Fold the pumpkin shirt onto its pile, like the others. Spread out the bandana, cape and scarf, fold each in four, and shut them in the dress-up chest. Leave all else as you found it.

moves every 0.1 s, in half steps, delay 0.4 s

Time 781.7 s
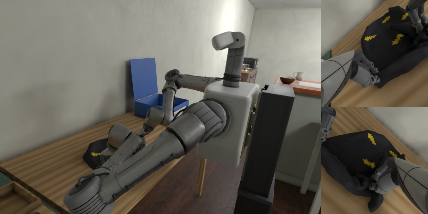C518 R480649509518598490412521542000t516538635i525552635m508555637r489551632e525557579 L454648462518598490575480438000t516461635i526448635m505446636r489449632e459601362

R486506511504500510500t507546475 L486506509506500508500t506455475
R489506509504500507500t507546475 L487504507504500510500t506455475
R490504507504500507500t507546475 L490504507504500507500t506455475
R494502503t507546475 L496502504503500506500t506455475
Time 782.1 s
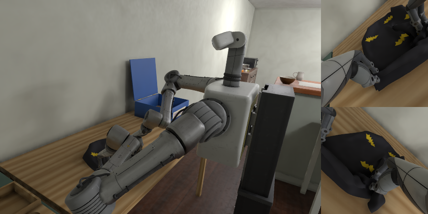C518 R476651511514599492411516542000t516538635i525552635m508555637r489551632e524558578 L449651464514599492576484437000t516461635i526448635m505446636r489449632e460603363

Rt507546475 Lt506455475
Rt507546475 Lt506455475
R501500501t507546475 Lt506455475
Rt507546475 Lt506455475
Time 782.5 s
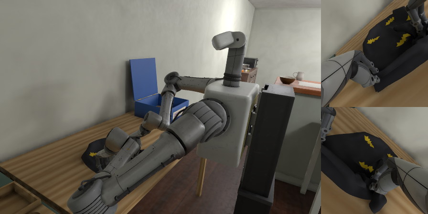C518 R472652513509600495410510542000t516538635i525552635m508555637r489551632e525560578 L446652466509600495577490437000t517461635i526448635m505446636r489449632e461605363

R503500500t507546475 Lt506455475
R508500497499500499500t507546475 L506496497500500497500t506455475
R513498496497500497500t507546475 L511496494497500494500t506455475
R517498491497500494500t507546475 L516496493496500493500t506455475
R520496489496500493500t507546475 L520494491494500492500t506455475
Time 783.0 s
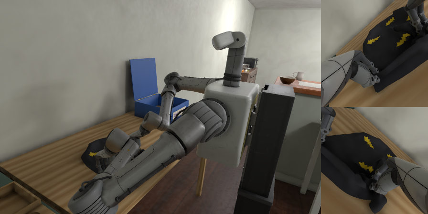C518 R472652514508600496410509542000t516538635i525552635m508555637r489551632e525561578 L446652466507600496577492437000t517461635i526448635m505446636r489449632e461605363

R523496489494500492500t507546475e497490497 L523494489494500492500t506455475
R524496490494500492500t507546475 L524496487494500492500t506455475
R525496489496500493500t507546475 L524498487496500493500t506455475
R525498486t507546475 L524498487t506455475
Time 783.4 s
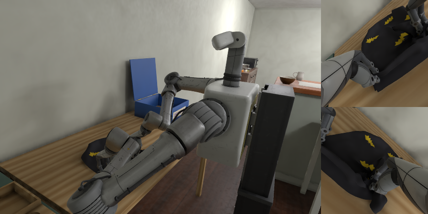C518 R474652512511599494410512542000t516538635i525552635m508555637r489551632e525561578 L448652465511599494577487437000t516461635i526448635m505446636r489449632e461605363

R525498486500500497500t507546475 L525498486497500497500t506455475
R525500486t507546475 L527498487t506455475
R527500487499500499500t507546475 L527500487499500499500t506455475
R527500487t507546475 L527500487t506455475
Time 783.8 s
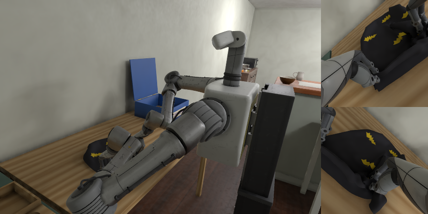C518 R479652510516598491411519542000t516538635i525552635m508555637r489551632e525559578 L452651462517598491576481437000t516461635i526448635m505446636r489449632e461603362

R524500487499500499500t507546475e497504497 L524500487t506455475
R521502490t507546475e494502494 L521500490499500499500t506455475
R517502491t507546475 L517500491t506455475
R514500494t507546475 L511500494t506455475
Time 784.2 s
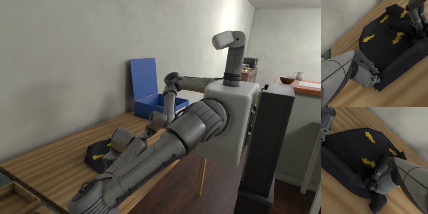C518 R484652507517598490411520542000t516538635i525552635m508555637r489551632e525561578 L458651460518598490576480438000t516461635i526448635m505446636r489449632e462604360

R508500497t507546475 Lt506455475
Rt507546475 Lt506455475
Rt507546475 L503498500t506455475
Rt507546475 Lt506455475
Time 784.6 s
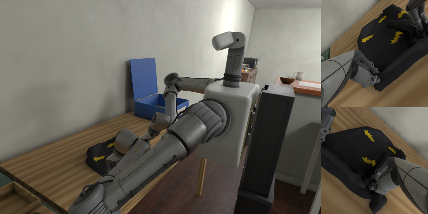C518 R488652505518598490411520542000t516538635i525552635m508555637r489551632e524562578 L461652457518598490575479438000t516461635i526448635m505446636r489449632e464605358

Rt506544476i493478488m497485491r500501500 Lt506455475
Rt502526489i498494497m499500497r500510501 Lt506455475
R501498501501500501500t498494499i501520502m500519500r500528502 Lt506455475
R500496500503500503500t496473500i500533501m500532500r500532501 Lt506455475
R500496500503500503500t495467500i500530500m498527499r500527499 Lt506455475
R501496501503500503500t496477499i498521498m497519498r500514498 Lt506455475
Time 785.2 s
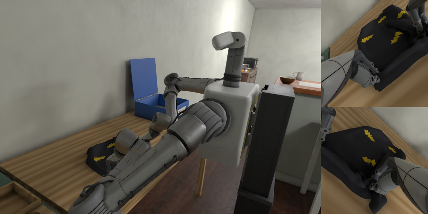C518 R488652504518598490411520542000t516538635i525552635m508555637r489552632e524562577 L462652457518598490575479438000t517461635i526448635m505446636r489449632e464605358

R501498501503500503500t499493499i498513498m497512498 Lt506455475
R501498501503500503500i498509498m499505499 Lt506455475
R501498501503500503500t500501500i500501500m501499500 Lt506455475
R500496500i501497501m501497501 Lt506455475
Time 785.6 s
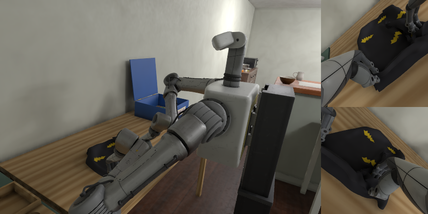C518 R488652504516598491411519542047t513519635i526581637m508583636r489584633e524562577 L462652457519598490575479438000t516461635i526448635m505446636r489449632e464605358

R500496500500500503500 Lt506455475
R499496501501500504500 Lt506455475
R500496503501500504500 Lt506455475
R499494501501500504500 Lt506455475
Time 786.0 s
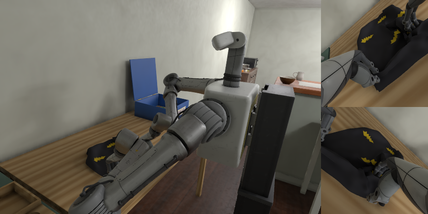C518 R488652505514599493411516542065t512511634i524593634m506592634r489590632e523562577 L462652457519598490575479438000t516461635i526448635m505446636r489449632e464605358

R499496501501500504500 Lt506455475
R499496501503500503500 Lt506455475
Lt506455475
R501496501501500501500 Lt506455475
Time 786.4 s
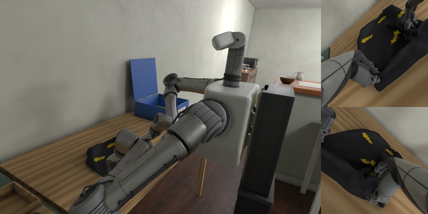C518 R487651505512599494411514543062t512512634i525589636m506590635r489590632e523562577 L462652457519598490575479438000t516461635i526448635m505446636r489449632e464605358

Lt506455475
Lt506455475
Lt506455475
R501496501 Lt506455475
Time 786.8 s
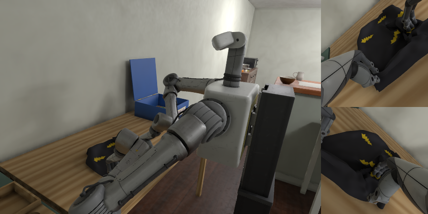C518 R486650505510599496410511543062t512512634i525589636m506590635r489590632e523562576 L462652457519598490575479438000t517461635i526448635m505446636r489449632e464605358

R499484504500498500500 Lt506455475
R497470508499498499500 Lt506455475
R496456513497496497500e511450514 Lt506455475
R496448521497496497500 Lt506455475e496494501
R496446527497496497500 Lt506455475
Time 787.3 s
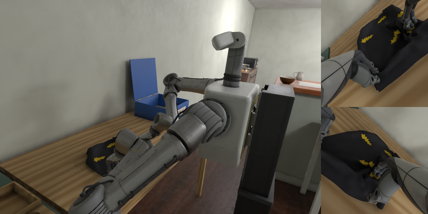C518 R486650506510599496410511543062t512512634i525589636m506590635r489590632e523562576 L462652457519598490575479438000t517461635i526448635m505446636r489449632e464605358

R497448531497494497500 Lt506455475
R502454538497494497500 Lt506455475
R506458545500494497500 Lt506455475
R512462554500494497500 Lt506455475
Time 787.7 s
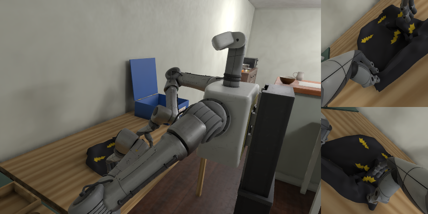C518 R485641509512599495409513540062t512512634i525589636m506590635r489590632e525553579 L462652457518598490575479438000t516461635i526448635m505446636r489449632e464605358

R514464559500494497500e565456536 Lt506455475
R520468565499494499500e572456532 Lt506455475
R522470566499494499500e577460531 Lt506455475
R522470569499494496500 Lt506455475
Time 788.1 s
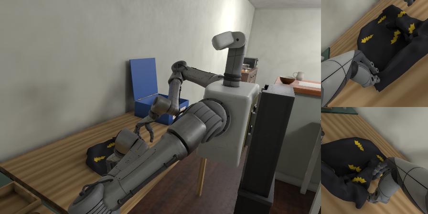C518 R485631517514599494408515536062t512512634i525589636m506590635r489590632e534543585 L462652457519598490575479438000t516461635i526448635m505446636r489449632e464604358

R519470569499492496500 Lt506455475
R516472569500492497500 Lt506455475
R514474568500494497500 Lt506455475
R510474564500494497500 Lt506455475
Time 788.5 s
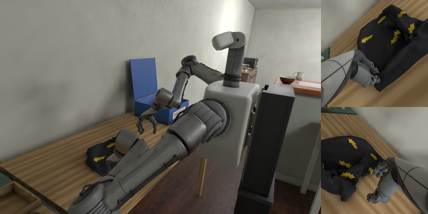C518 R489625531516599494407517531062t512512634i525589636m506590635r489590632e549534593 L462652457519598490575479438000t516461635i526448635m505446636r489449632e464604358

R505472558500494497500 Lt506455475
R496472555501494499500e531470497 Lt506455475
R489472554500494500500 Lt506455475
R479474552500492500500 Lt506455475
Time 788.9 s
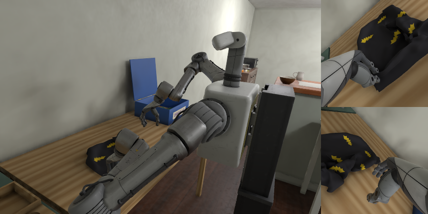C518 R492619546519598494405519526062t512512634i525589636m506590635r489590632e565528597 L462652457519598490575479438000t516461635i526448635m505446636r489449632e464604358

R473476552500492500500 Lt506455475
R469476548500494500500 Lt506455475
R469480543500494500500 Lt506455475
R475484534 Lt506455475
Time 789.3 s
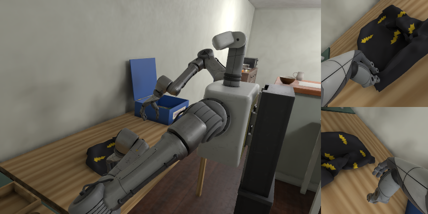C518 R490614557520598495404520521062t512512634i525589636m506590635r489590632e574522597 L462652457518598490575479438000t516461635i526448635m505446636r489449632e464604358

R482488524501496501500 Lt506455475
R492492511 Lt506455475
Lt506455475
Lt506455475
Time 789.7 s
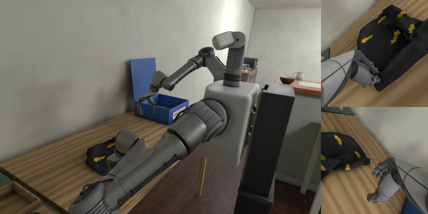C518 R484610567520598495404521516062t512512634i525589636m506590635r489590632e575519596 L462652457518598489575479438000t516461635i526448635m505446636r489449632e464604358

Lt506455475
R503500497t500498500i500502500m500502500r500502500 Lt506455475
R510504490501494501500 Lt506455475
R517508480501488501500 Lt506455475
R522512472500482503500 Lt506455475
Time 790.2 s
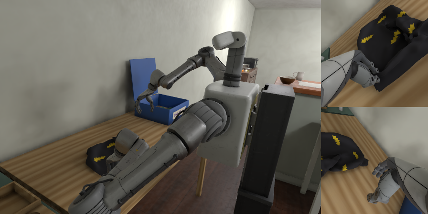C518 R482609570520598496403520515062t512512634i525589636m506590635r489590632e574519596 L462652457518598489575479438000t516461635i526448635m505446636r489449632e464604358

R524514465500478503500e504504501 Lt506455475
R527518456500476503500 Lt506455475
R528522452500474503500 Lt506455475
R527524450499472504500 Lt506455475
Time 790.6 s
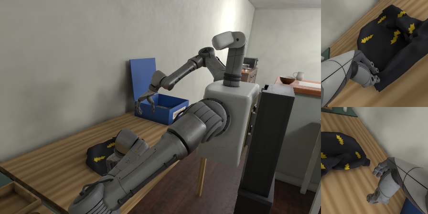C518 R484610567519598498402520510065t512510634i525591636m506592635r489592632e575520596 L462652457518598489575479438000t516461635i526448635m505446636r489449632e464604358

R525526449499472504500 Lt506455475
R524528448499472504500 Lt506455475
R524528448499472504500 Lt506455475
R522528446497472506500 Lt506455475
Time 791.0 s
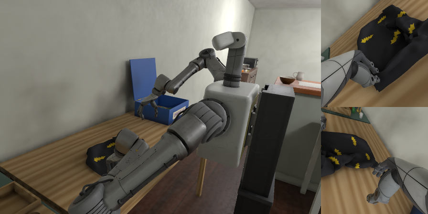C518 R489614558517598502402517492065t512510634i525591636m506592635r489592632e577522597 L462652457518598489575479438000t516461635i526448635m505446636r489449632e464604358

R520530443497472506500 Lt506455475
R517532443497474506500 Lt506455475
R515534442496474507500e476534504 Lt506455475
R514536441494472506500 Lt506455475
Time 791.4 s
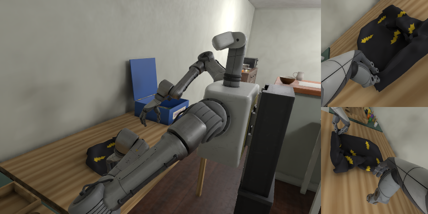C518 R493620548513599504405514472065t512510634i525591636m506592635r489592632e576526599 L462652457518598489575479438000t516461635i526448635m505446636r489449632e464604358

R512536439496472504500 Lt506455475
R508532443496476504500 Lt506455475
R507528450497480506500 Lt506455475
R505524460497484506500 Lt506455475
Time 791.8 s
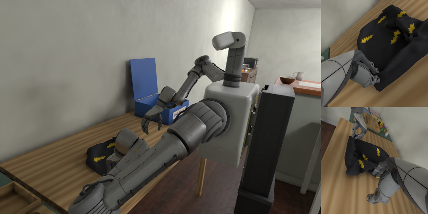C518 R496627536508600505412509453065t512510634i525591636m506592635r489592632e572533600 L462652457518598489575479438000t516461635i526448635m505446636r489449632e464604358

R506518469497488503500 Lt506455475
R504508484499492501500 Lt506455475
Lt506455475
Lt506455475
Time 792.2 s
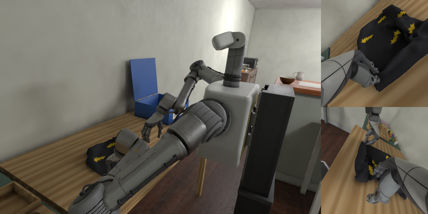C518 R498634525504600504421505439065t512510634i525591636m506592635r489592632e566542600 L462652457518598489575479438000t517461635i526448635m505446636r489449632e464604358

Lt506455475
R500500497 Lt506455475
R500506492499498501500 Lt506455475
R501512484499496501500 Lt506455475
R504518479499494501500 Lt506455475
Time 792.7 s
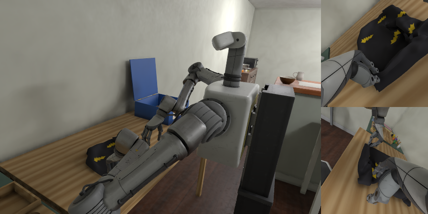C518 R498636522503600503424504435065t512510634i525591636m506592635r489592632e563545599 L462652457518598489575479438000t517461635i526448635m505446636r489449632e464604358

R504522476497490503500 Lt506455475
R504528476497488503500 Lt506455475
R504532479497490503500 Lt506455475
R504534484497490503500 Lt506455475
